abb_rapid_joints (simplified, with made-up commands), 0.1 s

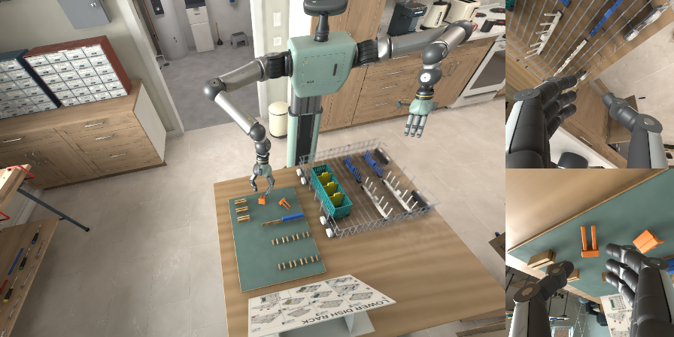R joints 98 62 -124 113 -51 -29 60, 544 -364 86, 42 -11 -90, 27 96 1, 44, tips 0 -32 145, 23 30 146, 0 30 146, -23 30 146. L joints 134 69 -120 128 -82 5 107, 471 342 300, 28 1 -96, -73 64 -21, 35, tips 0 27 145, 23 -26 146, 0 -26 146, -23 -26 147. Torso joints 834. Base. Camera 1220 -365 1014, -66 -3 -75, 6 99 -10
T_ROB_R: MoveAbsJ [98.3,62.4,-123.7,112.8,-50.9,-29.1,59.6], v10, fine, tool0;
T_ROB_R: g_MoveTo 43.6;
T_ROB_R: Set_thumb [0.0,-31.5,145.0];
T_ROB_R: Set_index [23.0,29.6,146.3];
T_ROB_R: Set_middle [0.0,29.8,146.4];
T_ROB_R: Set_ring [-23.0,29.6,146.3];
T_ROB_L: MoveAbsJ [134.5,68.7,-119.6,128.1,-81.6,5.3,107.0], v10, fine, tool0;
T_ROB_L: g_MoveTo 35.5;
T_ROB_L: Set_thumb [0.0,27.1,145.0];
T_ROB_L: Set_index [23.0,-26.0,146.3];
T_ROB_L: Set_middle [0.0,-26.0,146.3];
T_ROB_L: Set_ring [-23.0,-25.9,146.5];
Set_torso [833.9];
Set_base [0.0,0.0,0.0];

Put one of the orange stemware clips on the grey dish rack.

T_ROB_R: MoveAbsJ [95.7,60.7,-123.7,109.3,-48.0,-28.9,58.1], v150, fine, tool0;
T_ROB_R: g_MoveTo 43.8;
T_ROB_R: Set_thumb [0.0,-31.4,144.9];
T_ROB_R: Set_index [23.0,29.7,146.2];
T_ROB_R: Set_middle [0.0,29.9,146.3];
T_ROB_R: Set_ring [-23.0,29.7,146.3];
T_ROB_L: MoveAbsJ [134.4,68.7,-119.7,128.0,-81.6,5.3,107.0], v10, fine, tool0;
T_ROB_L: g_MoveTo 35.8;
T_ROB_L: Set_thumb [0.0,27.6,145.2];
T_ROB_L: Set_index [23.0,-26.3,146.3];
T_ROB_L: Set_middle [0.0,-26.4,146.4];
T_ROB_L: Set_ring [-23.0,-25.6,146.6];
Set_base [0.0,0.1,0.0];
